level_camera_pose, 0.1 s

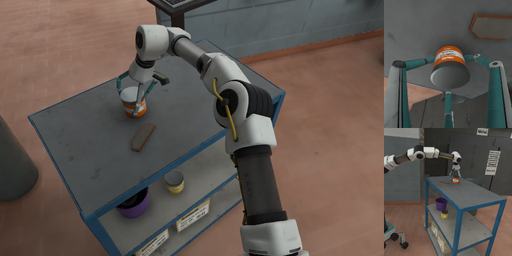R -216 694 723, -34 93 11, -73 -19 -65, 76, tips 0 -43 198, 44 26 199, -34 21 199. Base. Camera 1774, 0 76 65, 100 0 0
R446674431466593511427481435076t500500500i500500500m500500500 B500500500

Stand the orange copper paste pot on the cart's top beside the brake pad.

R446673431466593511427481434062t501512499i482488498m513494498
